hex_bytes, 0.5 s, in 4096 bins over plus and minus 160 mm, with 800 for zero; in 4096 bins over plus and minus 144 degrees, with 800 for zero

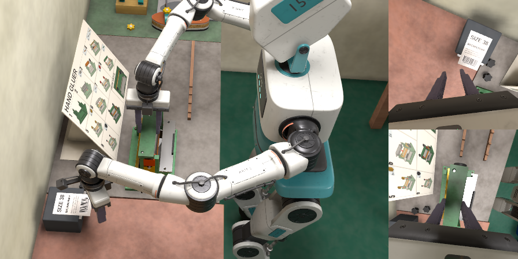R -69 1440 1110, 0 100 0, 100 0 -4, 47. L -207 1500 836, 0 100 1, -45 0 89, 43. Base. Camera 1616, 4 79 61, 100 -5 0

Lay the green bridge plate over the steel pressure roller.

7F47FC881800800800873800800800800800800A98800800800
